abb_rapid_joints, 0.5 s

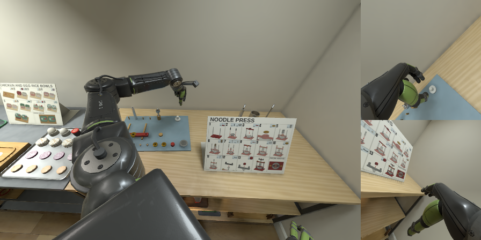R joints 26 47 -90 129 -47 -85 96, 368 -134 72, 58 0 -81, 81 -1 58, 96, tips 15 -12 123, 21 106 124, 4 106 125, -13 107 122, -28 104 102. L joints 90 83 -93 92 61 -63 54, 481 560 219, -1 0 -100, -80 -60 0, 33, tips 15 -22 124, 24 -70 125, 6 -71 125, -10 -40 66, -22 -39 59. Torso joints 452. Base. Head 51 43. Camera 73 67 647, 46 57 -68, 78 -63 0
T_ROB_R: MoveAbsJ [25.8,46.6,-89.6,129.1,-46.9,-85.3,95.9], vmax, fine, tool0;
T_ROB_R: g_MoveTo 96.0;
T_ROB_R: Set_thumb [14.9,-12.1,123.0];
T_ROB_R: Set_index [21.1,105.7,124.2];
T_ROB_R: Set_middle [3.9,106.4,125.3];
T_ROB_R: Set_ring [-12.5,106.7,121.6];
T_ROB_R: Set_little [-28.1,104.4,102.2];
T_ROB_L: MoveAbsJ [90.0,83.4,-92.6,92.3,60.6,-63.3,53.7], vmax, fine, tool0;
T_ROB_L: g_MoveTo 33.1;
T_ROB_L: Set_thumb [15.1,-22.5,123.9];
T_ROB_L: Set_index [23.5,-70.4,125.3];
T_ROB_L: Set_middle [6.4,-70.8,125.3];
T_ROB_L: Set_ring [-9.9,-40.1,66.1];
T_ROB_L: Set_little [-21.5,-39.2,59.5];
Set_torso [451.6];
Set_base [0.0,0.0,0.0];
Set_head [51.3,42.5];

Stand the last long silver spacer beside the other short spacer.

T_ROB_R: Set_thumb [14.9,-12.0,123.1];
T_ROB_R: Set_index [21.1,105.6,124.3];
T_ROB_R: Set_ring [-12.6,106.7,121.6];
T_ROB_L: MoveAbsJ [85.9,95.5,-92.7,90.2,62.0,-57.5,51.4], vmax, fine, tool0;
T_ROB_L: g_MoveTo 33.2;
T_ROB_L: Set_thumb [15.3,-22.3,123.9];
T_ROB_L: Set_index [23.5,-70.3,125.3];
T_ROB_L: Set_middle [6.3,-70.4,125.3];
T_ROB_L: Set_little [-20.6,-38.8,59.8];
Set_base [0.1,0.0,0.0];
Set_head [51.1,42.4];
